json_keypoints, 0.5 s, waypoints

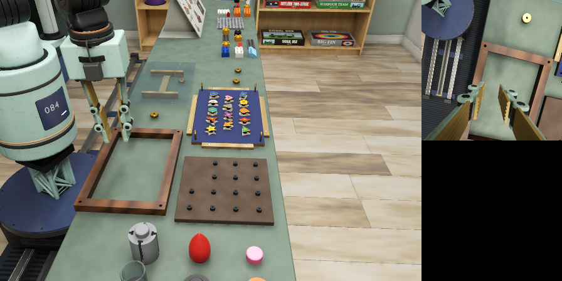R 568 -188 84, 3 2 -100, 89 45 4, 33. Base. Camera 1082 -745 589, -33 73 -60, 91 42 0
{"arm": {"points": [564.7, -191.2, 203.9, 544.6, -200.2, 83.0, 591.9, -176.5, 85.0]}, "base": [0.0, 0.0, 0.000]}

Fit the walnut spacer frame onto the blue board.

{"arm": {"points": [545.0, -240.2, 188.2, 520.4, -249.9, 68.2, 569.8, -230.8, 68.2]}, "base": [0.1, -0.1, 0.000]}
